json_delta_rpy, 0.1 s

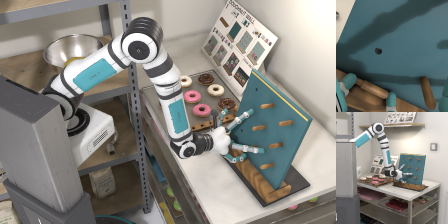R 423 -475 115, 82 -49 -30, -57 -76 -30, 158, tips 0 -118 127, 111 -36 130, 69 94 129, -39 51 146, -64 -21 146. Base. Camera -563 -835 1146, 62 43 -66, 54 -84 -3

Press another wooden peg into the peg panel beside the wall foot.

{"arm": {"position": {"x": -0.1, "y": -0.3, "z": 2.3}, "ring": {"ring_x": 0.6, "ring_y": 2.1, "ring_z": 0.0}, "little": {"little_x": 1.2, "little_y": 1.1, "little_z": -0.1}}}
